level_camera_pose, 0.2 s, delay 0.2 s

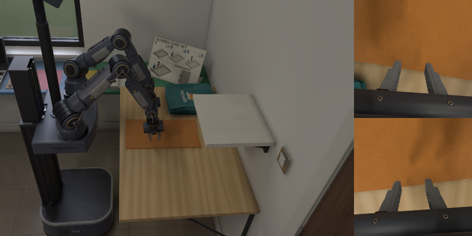R -12 1310 1352, 12 99 6, 98 -13 12, 40. L -39 1310 1556, 13 99 -5, -98 12 -13, 40. Base. Camera 2172, 6 64 76, 100 -9 0
R497827588512599506598487512040 L490828639513599495402512487040 B500500500

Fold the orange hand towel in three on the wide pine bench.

R477827586504600506599495512040 L471828636505600495401504487040
